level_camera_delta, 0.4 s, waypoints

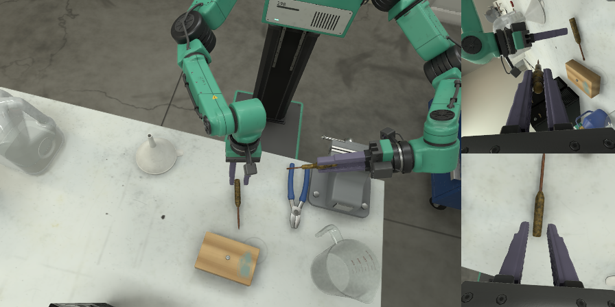R 74 779 289, 1 97 -26, -100 0 -2, 26. L 249 637 277, -94 34 1, 32 89 -32, 14. Camera 836, 6 90 42, 100 -7 0

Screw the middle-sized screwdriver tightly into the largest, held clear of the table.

R500525495501500500500 L500500500499500500486
